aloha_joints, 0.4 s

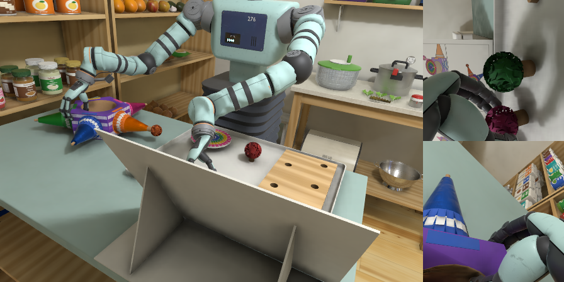R joints 35 31 -5 78 47 -86 42, 598 -346 78, 0 0 -100, 99 -15 0, 37, tips 13 13 104, 18 62 105, 3 63 105. L joints 71 27 -88 64 49 -85 76, 620 187 40, 11 66 -74, -99 17 0, 35, tips 13 -14 105, 18 -62 105, 4 -63 105. Torso joints 332. Base. Camera 1159 483 470, -78 -43 -45, -50 86 6
[1.238, 0.472, -1.530, 1.116, 0.852, -1.484, 1.324, 0.44, 0.013, -0.014, 0.105, 0.018, -0.062, 0.105, 0.004, -0.063, 0.105, 0.611, 0.535, -0.086, 1.359, 0.822, -1.498, 0.734, 0.45, 0.013, 0.013, 0.104, 0.018, 0.062, 0.105, 0.003, 0.063, 0.105, 0.332, 0.000, 0.000, 0.000]

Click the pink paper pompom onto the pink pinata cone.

[1.243, 0.484, -1.523, 1.136, 0.862, -1.497, 1.323, 0.25, 0.014, -0.019, 0.104, 0.018, -0.059, 0.105, 0.004, -0.060, 0.104, 0.611, 0.527, -0.079, 1.362, 0.790, -1.519, 0.794, 0.27, 0.013, 0.018, 0.104, 0.018, 0.060, 0.106, 0.003, 0.062, 0.105, 0.332, 0.000, 0.000, 0.000]
